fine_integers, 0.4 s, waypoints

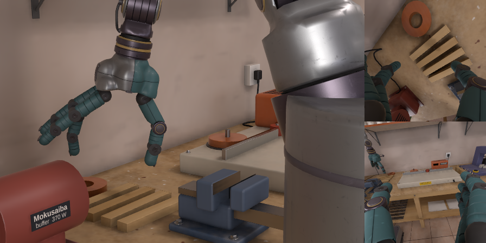R 748 -95 1130, 5 100 -7, 99 -6 -10, 202, tips 0 -119 232, 37 116 235, 0 116 235, -37 116 235. L 115 701 999, -11 21 -97, 75 -63 -22, 158, tips 0 96 233, 37 -163 207, 0 -90 235, -37 -163 207. Camera -805 -199 1334, 78 59 -21, 60 -80 -2
74823,-9496,112983,-13469,-11574,-11365,20170,0,-11902,23208,3685,11633,23473,0,11633,23473,-3685,11633,23473,11478,70080,99869,-26375,-12155,139,15785,0,9580,23263,3685,-16315,20699,0,-9035,23516,-3685,-16312,20701

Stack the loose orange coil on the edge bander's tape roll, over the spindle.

74796,-9492,112988,-13430,-11571,-11372,20170,0,-11901,23209,3685,11633,23474,0,11633,23474,-3685,11633,23473,13895,77829,96158,-22082,-16190,-2767,16033,0,9570,23164,3685,-16371,20616,0,-9275,23477,-3685,-16369,20618
